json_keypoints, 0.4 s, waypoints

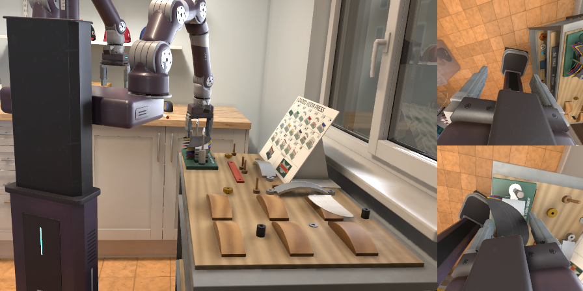R 453 -211 113, 10 8 -99, 70 -72 1, 78. L 393 131 289, 0 0 -100, 0 -100 0, 94. Base. Camera -1035 -738 455, 93 27 -24, 30 -95 6
{"right": {"points": [441.3, -221.2, 232.2, 419.0, -176.3, 112.7, 487.2, -246.2, 113.6]}, "left": {"points": [393.4, 130.5, 409.3, 393.1, 73.6, 289.2, 393.1, 187.6, 289.4]}, "base": [0.0, 0.0, 0.000]}

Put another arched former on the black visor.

{"right": {"points": [418.1, -256.1, 283.2, 403.5, -209.1, 163.4, 458.9, -289.6, 164.9]}, "left": {"points": [392.8, 130.8, 409.4, 392.7, 74.0, 289.3, 392.7, 188.0, 289.6]}, "base": [0.0, -0.1, 0.000]}
